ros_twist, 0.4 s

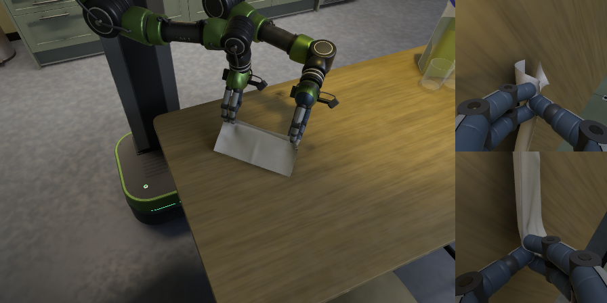R 439 173 837, 35 -36 -87, 60 -63 50, 0, tips 0 -7 145, 12 1 146, -12 3 146. L 577 305 838, 43 -44 -79, 55 -56 61, 0, tips 0 7 145, 12 -4 147, -12 -2 146. Camera 1054 -78 1463, -60 24 -76, 37 93 -1

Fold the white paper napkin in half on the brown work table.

right_twist: {linear: {x: -0.078, y: 0.081, z: -0.099}, angular: {x: 0.00, y: 0.00, z: 0.00}}
right_gripper: {position: 0.000}
right_thumb: {thumb_x: 0.000, thumb_y: 0.000, thumb_z: 0.000}
right_index: {index_x: 0.000, index_y: 0.000, index_z: 0.000}
right_middle: {middle_x: 0.000, middle_y: 0.000, middle_z: 0.000}
left_twist: {linear: {x: -0.079, y: 0.082, z: -0.099}, angular: {x: -0.01, y: 0.00, z: 0.00}}
left_gripper: {position: 0.000}
left_thumb: {thumb_x: 0.000, thumb_y: 0.000, thumb_z: 0.000}
left_index: {index_x: 0.000, index_y: 0.000, index_z: 0.000}
left_middle: {middle_x: 0.000, middle_y: 0.000, middle_z: 0.000}
